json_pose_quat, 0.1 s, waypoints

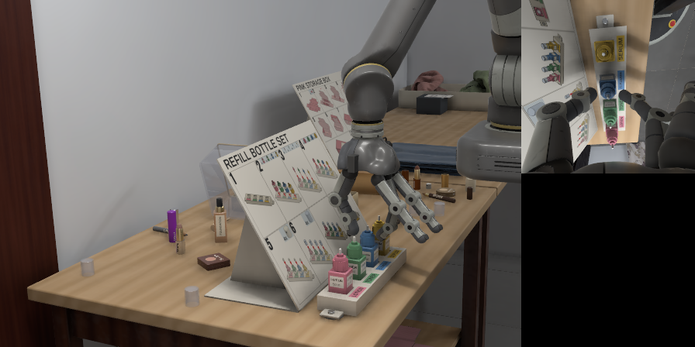R 282 343 104, 0 0 -100, -99 14 0, 38, tips 0 -32 176, 30 124 158, 0 29 178, -30 122 160. Base. Camera -167 1629 543, 45 -86 -24, -89 -46 -3
{"arm": {"position": [0.282, 0.343, 0.104], "rotation": [0.000, 0.658, -0.753, -0.002], "gripper": 0.038, "thumb": [0.000, -0.032, 0.176], "index": [0.030, 0.124, 0.158], "middle": [0.000, 0.029, 0.178], "ring": [-0.030, 0.122, 0.160]}, "base": [0.000, 0.000, 0.000]}

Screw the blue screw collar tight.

{"arm": {"position": [0.282, 0.343, 0.096], "rotation": [0.000, 0.726, -0.688, -0.002], "gripper": 0.027, "thumb": [0.000, -0.027, 0.176], "index": [0.030, 0.125, 0.157], "middle": [0.000, 0.024, 0.178], "ring": [-0.030, 0.124, 0.157]}, "base": [0.000, 0.000, -0.001]}
